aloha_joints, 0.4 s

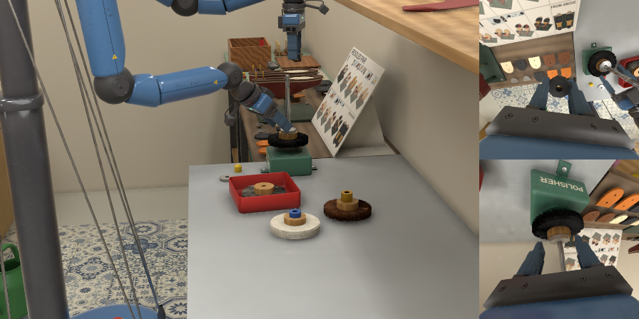R joints -14 -1 94 0 -47 0, 572 -93 146, 69 17 -71, -24 97 0, 60. L joints -13 49 56 0 -106 160, 680 77 307, 0 0 -100, -54 -84 0, 38. Torso joints 826. Base. Camera -56 -1913 682, 25 91 -32, 96 -28 -4
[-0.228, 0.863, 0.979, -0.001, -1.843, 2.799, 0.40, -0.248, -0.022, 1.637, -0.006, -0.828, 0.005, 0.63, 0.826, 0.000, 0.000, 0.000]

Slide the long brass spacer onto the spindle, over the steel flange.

[-0.228, 0.868, 0.966, -0.001, -1.836, 2.799, 0.30, -0.140, -0.137, 1.763, 0.006, -0.842, -0.012, 0.49, 0.826, 0.000, 0.000, 0.000]
